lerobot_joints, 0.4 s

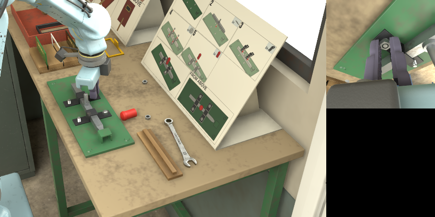R joints -47 21 -13 113 -8 54 52, 416 264 948, 1 0 -100, -58 -81 -1, 12. Torso joints 459. Camera 111 -741 1667, 36 72 -60, 90 -43 2
{"j1.pos": -46.7, "j2.pos": 21.3, "j3.pos": -12.6, "j4.pos": 112.9, "j5.pos": -8.2, "j6.pos": 53.5, "j7.pos": 52.2, "grip.pos": 17, "t1.pos": 459.4}

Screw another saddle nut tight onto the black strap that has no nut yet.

{"j1.pos": -55.8, "j2.pos": 22.4, "j3.pos": -25.2, "j4.pos": 113.1, "j5.pos": -1.6, "j6.pos": 54.6, "j7.pos": 97.1, "grip.pos": 0, "t1.pos": 459.4}
